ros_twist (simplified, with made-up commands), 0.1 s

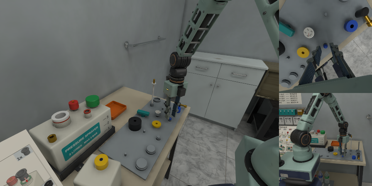R 362 -257 813, -1 0 -100, -51 -86 0, 32. Base. Camera 224 315 1232, 44 -76 -47, -86 -51 3

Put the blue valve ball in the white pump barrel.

twist: {linear: {x: -0.001, y: 0.000, z: -0.046}, angular: {x: 0.00, y: 0.00, z: 0.00}}
gripper: {position: 0.032}
cmd_vel: {linear: {x: 0.000, y: 0.000}, angular: {z: 0.00}}
